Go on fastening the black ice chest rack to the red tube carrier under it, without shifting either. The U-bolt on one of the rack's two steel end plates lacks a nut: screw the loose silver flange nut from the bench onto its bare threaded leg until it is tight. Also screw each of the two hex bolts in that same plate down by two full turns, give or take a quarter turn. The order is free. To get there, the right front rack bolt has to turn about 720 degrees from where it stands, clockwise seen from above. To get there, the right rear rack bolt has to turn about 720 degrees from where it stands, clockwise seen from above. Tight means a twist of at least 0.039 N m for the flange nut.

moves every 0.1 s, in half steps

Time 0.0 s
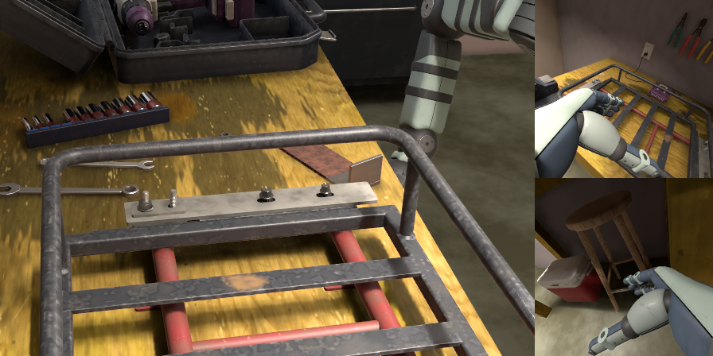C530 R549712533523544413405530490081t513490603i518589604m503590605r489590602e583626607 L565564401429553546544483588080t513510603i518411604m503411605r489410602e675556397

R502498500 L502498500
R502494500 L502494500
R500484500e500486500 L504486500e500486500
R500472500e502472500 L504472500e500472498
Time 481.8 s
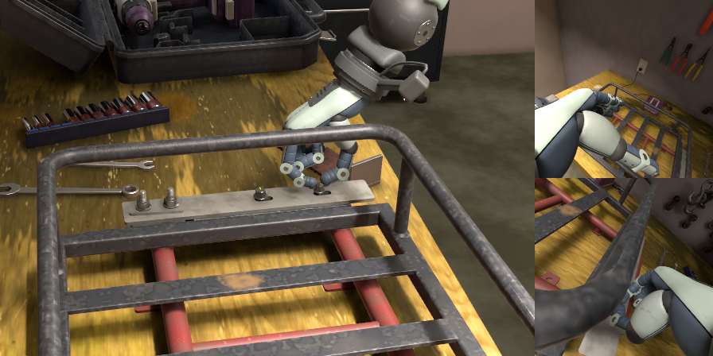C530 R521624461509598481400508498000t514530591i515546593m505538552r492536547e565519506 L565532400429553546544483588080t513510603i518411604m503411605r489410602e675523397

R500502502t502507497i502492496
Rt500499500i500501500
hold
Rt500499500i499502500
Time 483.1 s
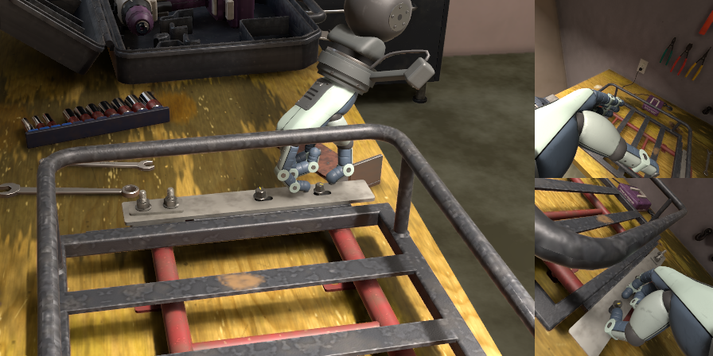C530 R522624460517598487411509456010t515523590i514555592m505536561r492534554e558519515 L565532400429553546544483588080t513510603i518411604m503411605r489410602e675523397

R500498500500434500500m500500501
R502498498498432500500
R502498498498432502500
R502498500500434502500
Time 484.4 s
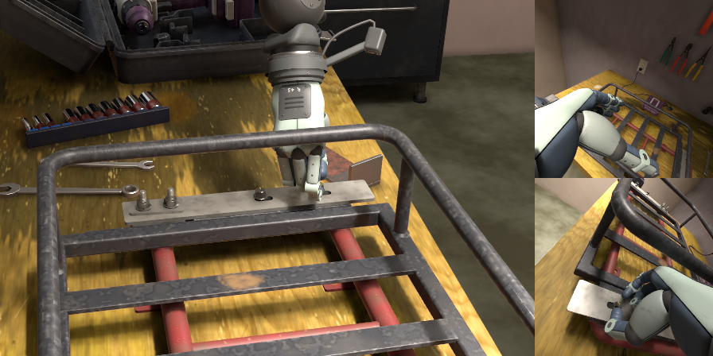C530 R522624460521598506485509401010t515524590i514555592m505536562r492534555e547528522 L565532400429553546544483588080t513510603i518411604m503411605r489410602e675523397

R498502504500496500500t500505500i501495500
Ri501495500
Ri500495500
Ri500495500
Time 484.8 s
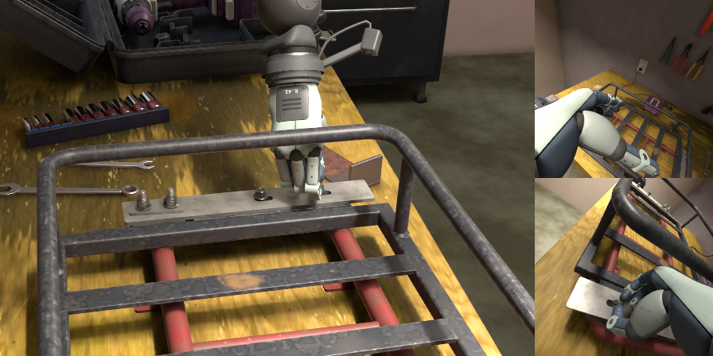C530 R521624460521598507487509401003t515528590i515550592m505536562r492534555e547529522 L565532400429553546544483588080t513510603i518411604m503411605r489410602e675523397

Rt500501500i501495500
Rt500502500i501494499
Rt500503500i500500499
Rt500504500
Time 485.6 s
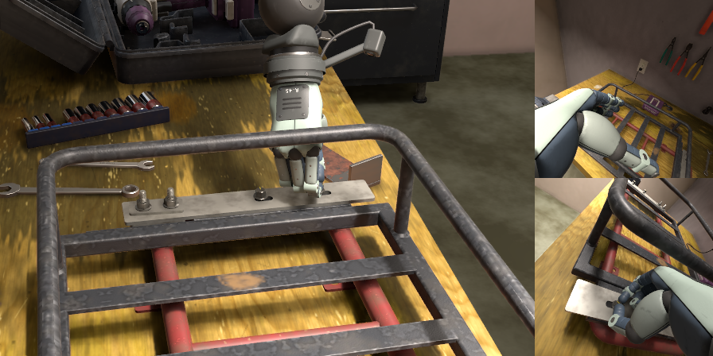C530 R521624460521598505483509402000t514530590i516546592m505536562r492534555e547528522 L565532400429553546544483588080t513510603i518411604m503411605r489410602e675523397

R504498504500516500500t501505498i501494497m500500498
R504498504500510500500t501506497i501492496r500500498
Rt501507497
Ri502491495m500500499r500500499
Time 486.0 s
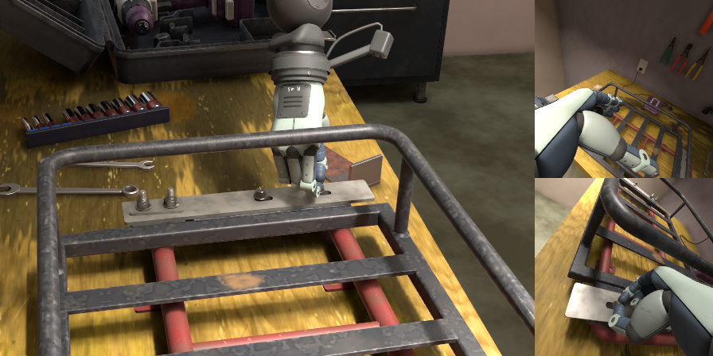C530 R521624460521598503474509404000t514530590i515546593m505536559r492534552e548527523 L565532400429553546544483588080t513510603i518411604m503411605r489410602e675523397

Rt502508496i502490494
hold
Rt501509495i501489493m500500499r500500499
hold
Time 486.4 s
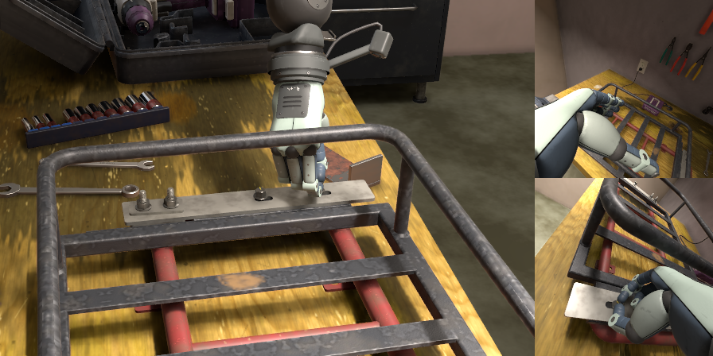C530 R521624460521598503474509404000t515530590i517546593m505536558r492534552e548527523 L565532400429553546544483588080t513510603i518411604m503411605r489410602e675523397

Rt501510494i501488492
R502500504t502511494i502487492
hold
Rt502512493i502486490m500500499
hold
Rt503514492i503485489r500501499
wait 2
Rt504515491i504484488m500501499r500500499
hold
Rt504516490i504483487
hold
Rt504518489i505482486m500500499
hold
Rt504519488i505481485r500500499
hold
Rt504520487i505480484m500500499
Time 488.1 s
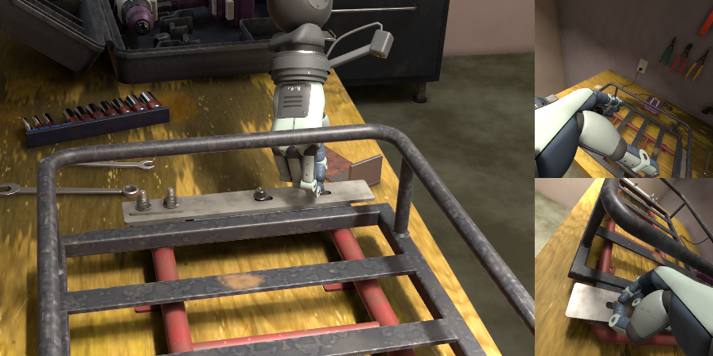C530 R521624460521598503474509404000t514530590i515546593m506537555r492535549e548527523 L565532400429553546544483588080t513510603i518411604m503411605r489410602e675523397

hold
Rt504521486i505479483r500501499
hold
Rt505521484i506478481
hold
Rt505522484i506477480m500500499
Rt505523483i506477479
hold
Rt505524482i506476478r500500499
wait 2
R502502504500502500500
R502502504500504500500
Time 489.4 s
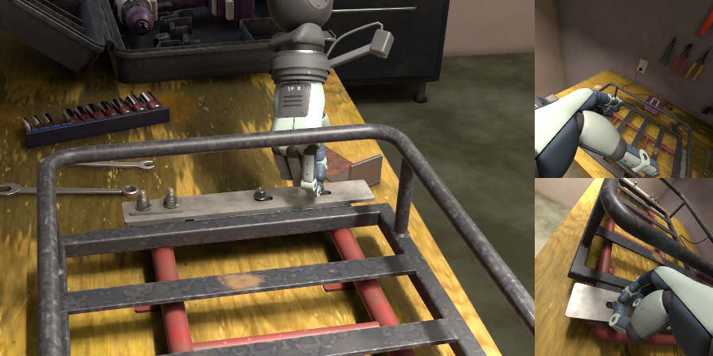C530 R521624460521598503473509404000t514531591i516546593m506537553r492536547e548527523 L565532400429553546544483588080t513510603i518411604m503411605r489410602e675523397

R502504504500508500500
R502504504500510500500
R502506504502512500500
R502506504502512500500
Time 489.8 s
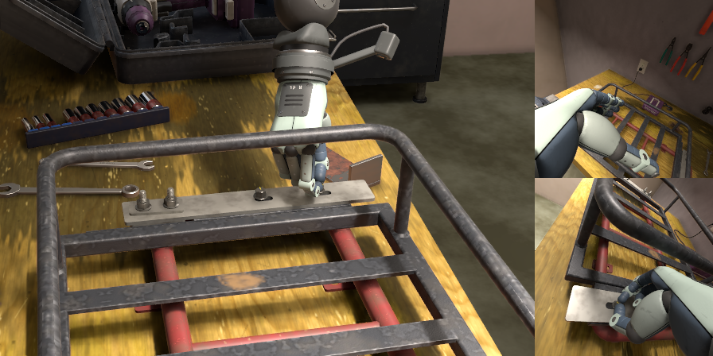C530 R521624460521598501467509406000t514531591i516546593m506537553r492536547e549526523 L565532400429553546544483588080t513510603i518411604m503411605r489410602e675523397

R502506504500514500500
R502506504500516500500
R502506504500516500500
R502506504502518500500
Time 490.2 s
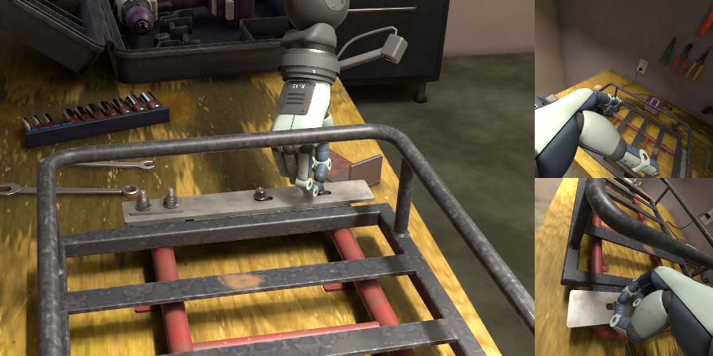C530 R521624460521598499455508411000t513531591i516546593m506537553r492536547e550525523 L565532400429553546544483588080t513510603i518411604m503411605r489410602e675523397

R502506504502518500500
R502506506500518500500
R502506506500520498500
R502506504502520498500
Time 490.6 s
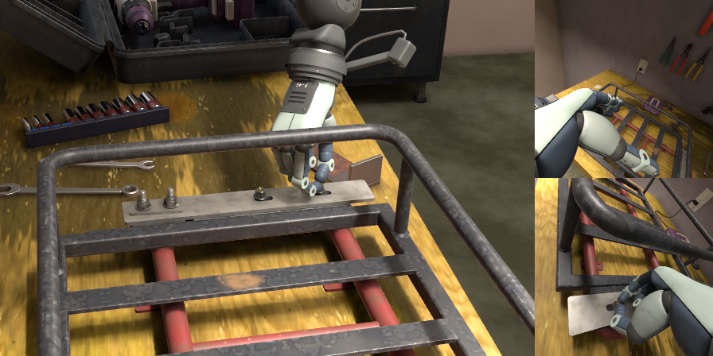C530 R521624460521598496444509418000t512531591i516546593m506537553r492536547e551523522 L565532400429553546544483588080t513510603i518411604m503411605r489410602e675523397

R502506504502514500500
R502506504500506500500t507524481i506476477m500501499
hold
hold
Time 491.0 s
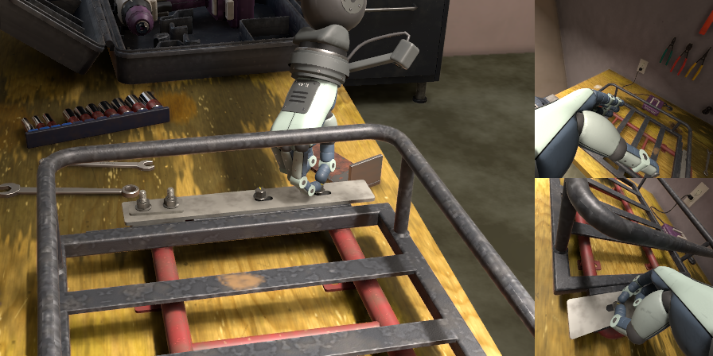C530 R521624460520598495440508420000t512531591i516546593m506538553r492536547e552523522 L565532400429553546544483588080t513510603i518411604m503411605r489410602e675523397

R502506504502506500500
R502506504502514500500
R504506504500518500500
R504506504500520498500
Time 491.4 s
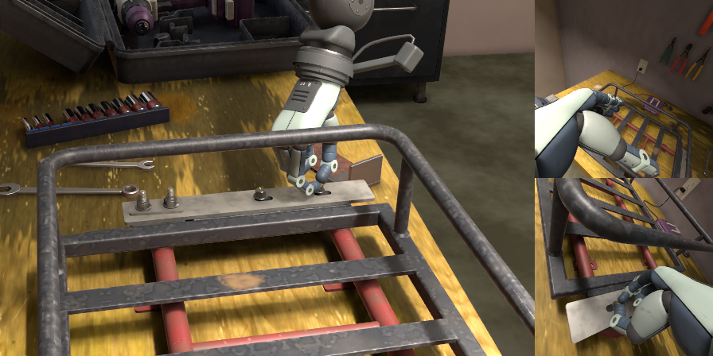C530 R521624460520598493433508426000t513531591i516546593m506538553r492536547e553522521 L565532400429553546544483588080t513510603i518411604m503411605r489410602e675523397

R504506504502522498500
R504506504502524500500
R504506504500524500500
R504506504500524498500
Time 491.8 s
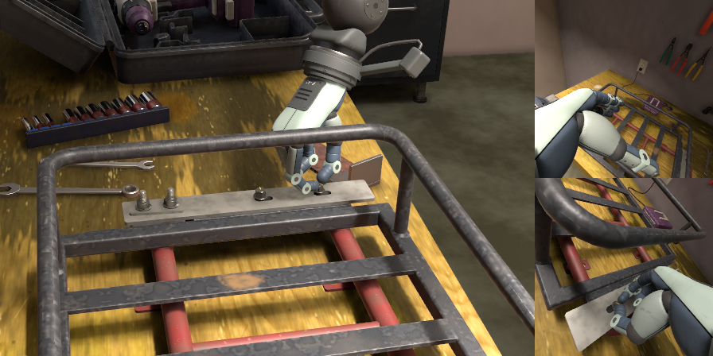C530 R521624460518598490421508439000t512531591i516546593m506538553r492536547e555521519 L565532400429553546544483588080t513510603i518411604m503411605r489410602e675523397

R504506504502524498500
R504506504502524500500
R504506502500520500500
R504506502500516498500t509524480
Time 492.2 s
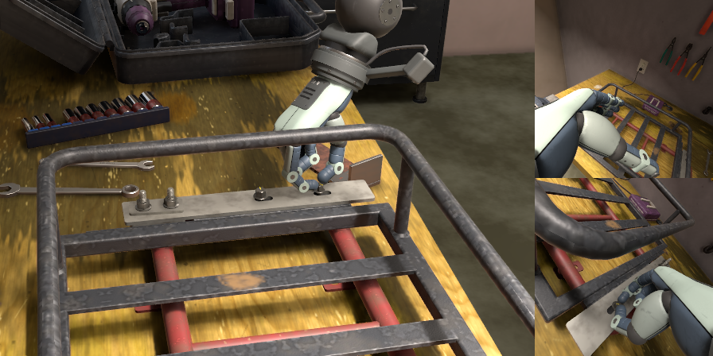C530 R521624460517598487413508452000t511531591i516546593m506538553r492536547e557520516 L565532400429553546544483588080t513510603i518411604m503411605r489410602e675523397

R504506502500510498500
R504506502
hold
hold
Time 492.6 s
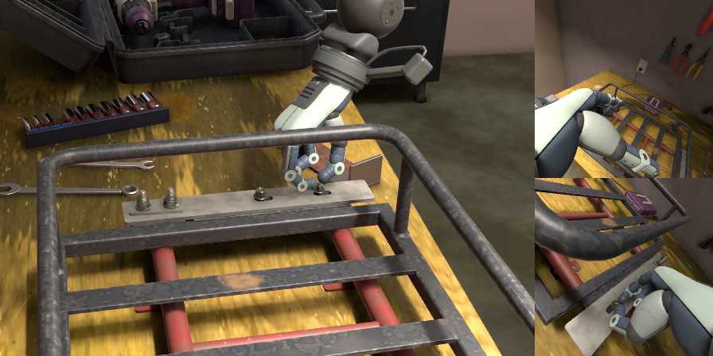C530 R521624460516598487411509454000t513530591i516546593m506538553r492536547e558519516 L565532400429553546544483588080t513510603i518411604m503411605r489410602e675523397

R506504500500494500500t508525480i507477479
R506504500500486500500
R506504498502476498500
R506502498500470498500
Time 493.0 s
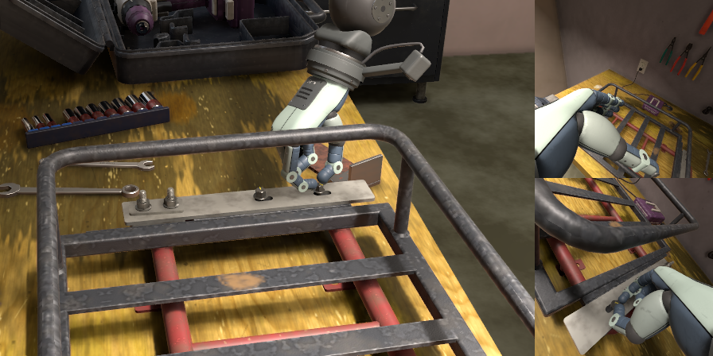C530 R521624460518598489418509443000t514530591i515546593m506538553r492536547e557520517 L565532400429553546544483588080t513510603i518411604m503411605r489410602e675523397

R506502498500468500500
R506502498500468500500
R506502498500468500500
R508502499500468500500
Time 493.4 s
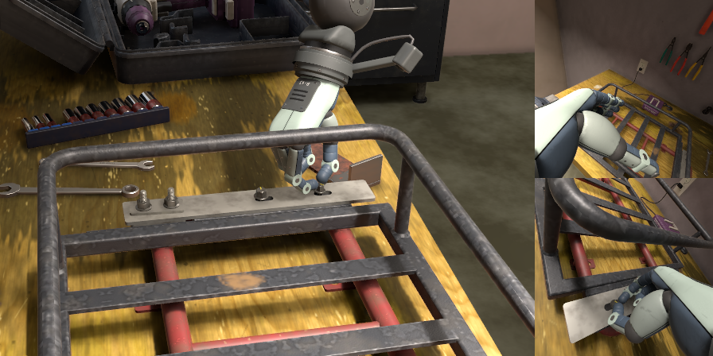C530 R521624460520598494434508425000t516530591i516546592m506538552r492536547e553522521 L565532400429553546544483588080t513510603i518411604m503411605r489410602e675523397

R508502499500470498500
R506500498500474498500
R506500500500478500500
R506500500500484500500
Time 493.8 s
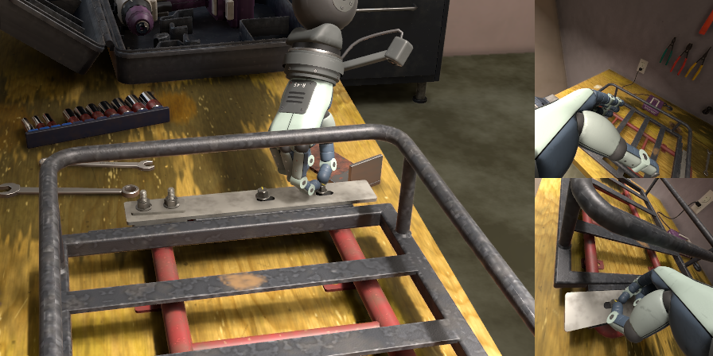C530 R521624460521598497448509415000t517530591i516545592m506538552r492536547e551523522 L565532400429553546544483588080t513510603i518411604m503411605r489410602e675523397

hold
R506500500500496500500i506477480
hold
hold
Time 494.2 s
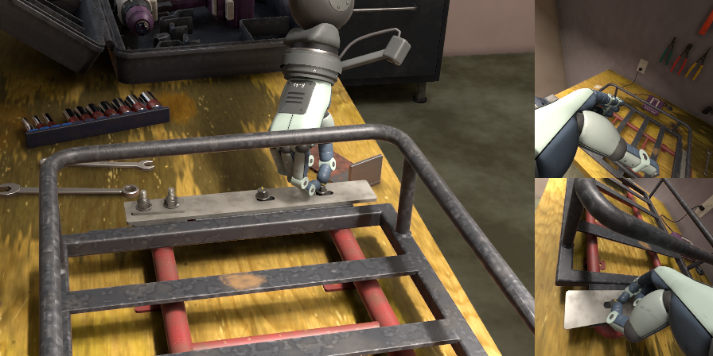C530 R521624460521598498450509414000t518530591i516545592m506538552r492536547e551524523 L565532400429553546544483588080t513510603i518411604m503411605r489410602e675523397

R506500500500504500500
R506502502500508500500
R506502502500508500500
R506502502500508498500
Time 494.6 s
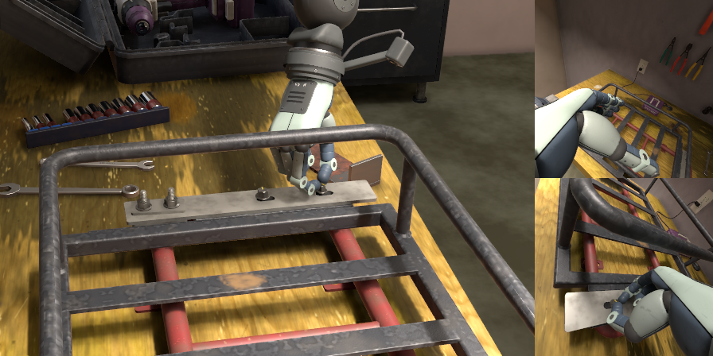C530 R521624460521598497446509416000t517530591i516545592m506538552r492536547e551523522 L565532400429553546544483588080t513510603i518411604m503411605r489410602e675523397

R506504502500510498500
R506504502500514500500
R506504502500516500500
R506504502500516500500t503525479
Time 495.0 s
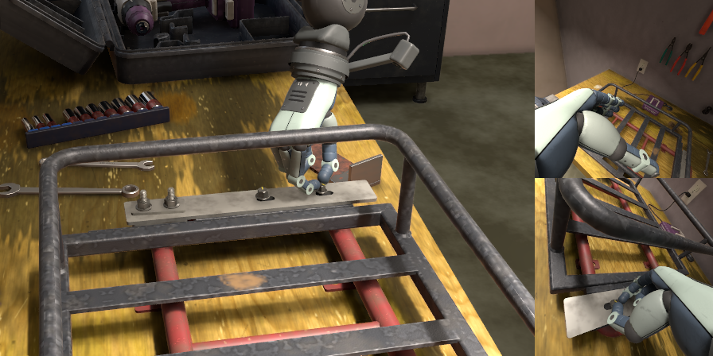C530 R521624460520598494437508422000t517530591i516545592m506538552r492536547e552523522 L565532400429553546544483588080t513510603i518411604m503411605r489410602e675523397

R506504500502516500500
R506504500502516500500
R506504500500516498500
R506504500500518498500
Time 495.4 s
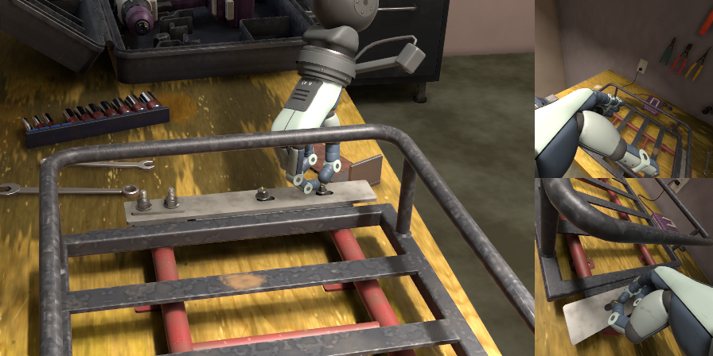C530 R521624460520598492428509431000t515530591i515546593m506538552r492536547e554521521 L565532400429553546544483588080t513510603i518411604m503411605r489410602e675523397

R506504500500520500500
R504504500500518500500
R504504500500512500500
hold
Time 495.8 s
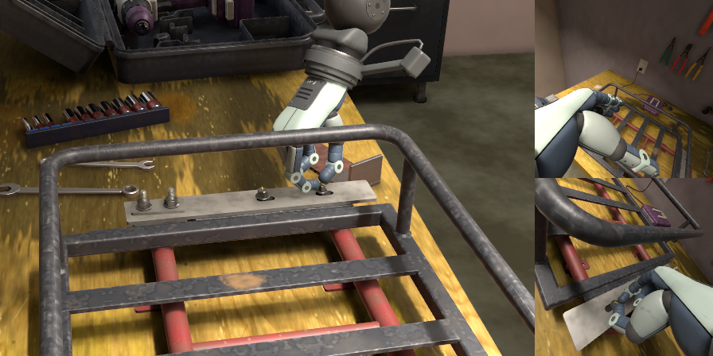C530 R522624460518598490421508439000t515530591i515546593m506538552r492536547e555520519 L565532400429553546544483588080t513510603i518411604m503411605r489410602e675523397

hold
R502502500502500498500t504520485i505481485
Rt501508496i501493496
R502500500t500499500i500501500
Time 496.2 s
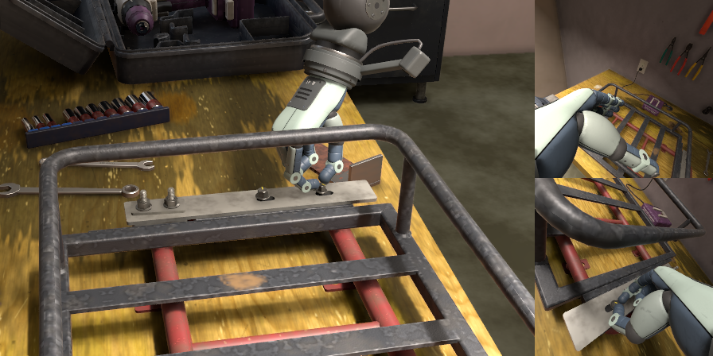C530 R521624460519598491421509439000t514530591i515546593m506538552r492536547e556520519 L565532400429553546544483588080t513510603i518411604m503411605r489410602e675523397

hold
Rt500499500
Rt500498500i500502500
Rt500496500i499504500
R502500502500498500500t500493500i499507500m500499503r500499502
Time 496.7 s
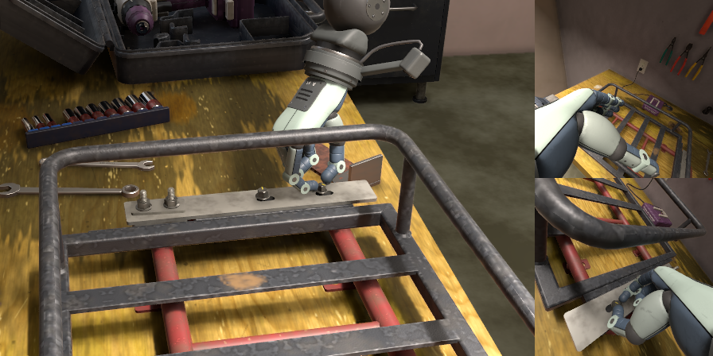C530 R522624460519598491421510439004t514527591i515549593m506538553r492536547e556520519 L565532400429553546544483588080t513510603i518411604m503411605r489410602e675523397

R502498500498484500500i499507499m500500505r500498505
R500498500498468500500t500498499m500500505r500498506
R498498500500456500500m500500505
R500498500500450502500t500501500m500499504r500500504
